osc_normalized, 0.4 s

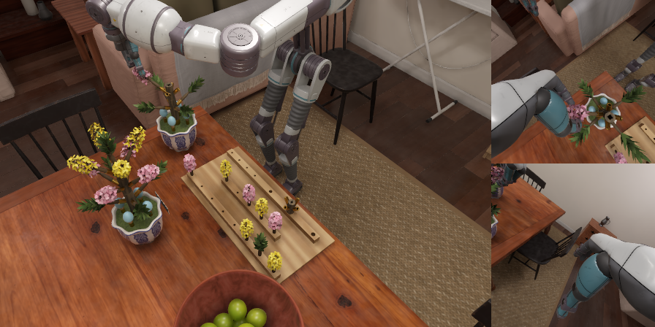R 469 -504 1114, 0 0 -100, 100 0 0, 119, tips 21 -14 152, 30 130 154, 6 130 155. L 657 -123 1113, 0 52 -86, 22 84 50, 21, tips 22 -28 153, 22 -86 155, 9 -54 84. Base. Camera 1083 948 1866, -42 -50 -76, -75 66 -1

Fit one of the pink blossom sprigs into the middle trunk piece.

[0.000, 0.000, 0.000, 0.000, 0.000, 0.000, -1.00, 0.000, 0.000, 0.000, 0.000, 0.000, 0.000, 0.000, 0.000, 0.000, -0.019, 0.018, -0.023, 0.000, 0.000, 0.000, 0.89, 0.000, 0.000, 0.000, 0.000, 0.000, 0.000, 0.000, 0.000, 0.000, 0.000, 0.000, 0.000]
